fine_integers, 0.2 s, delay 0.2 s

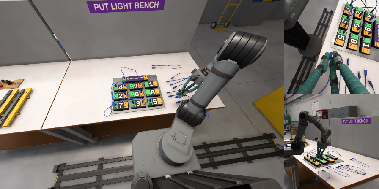R 368 -151 144, -5 52 -85, 51 74 43, 16. Base. Head -8 55. Camera 11 158 714, 57 -8 -82, -14 -99 0
36841,-15137,14440,-7368,-27578,-7628,1646,0,0,0,-1396,9601

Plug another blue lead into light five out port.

39295,-9775,14515,-12539,-26081,-1632,690,-1,10,0,-1425,9597
